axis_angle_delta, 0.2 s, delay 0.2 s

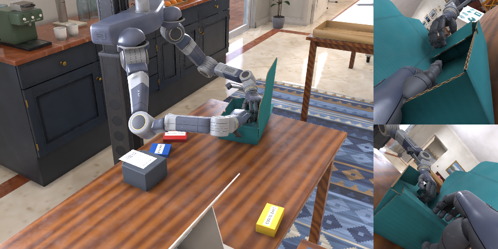R 537 -193 822, 22 53 -82, 6 83 55, 55, tips 15 12 124, 21 82 125, 4 82 125, -13 82 122, -27 83 110. L 543 -4 767, 18 -50 -85, -38 76 -53, 0, tips 60 -93 84, 23 -58 116, 5 -62 123, -12 -56 117, -31 -56 103. Base. Camera 821 -1569 1596, -31 82 -48, 94 34 -3

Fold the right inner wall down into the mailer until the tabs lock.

right position: 0.0 0.0 -0.1; rotation: -0.76 0.19 -0.63 0.1; gripper: 5.4; thumb: 0.0 0.0 0.0; index: -0.1 -0.2 0.0; middle: 0.0 0.0 0.0; ring: 0.0 0.0 0.0; little: 0.0 0.0 0.0
left position: 0.3 -0.3 -0.3; rotation: -0.32 -0.66 -0.67 3.9; thumb: 0.0 0.0 0.0; index: 0.0 0.1 0.0; middle: 0.0 0.2 0.0; ring: 0.0 0.0 0.0; little: 0.0 -0.1 0.0
base: 0.0 0.0 0.0
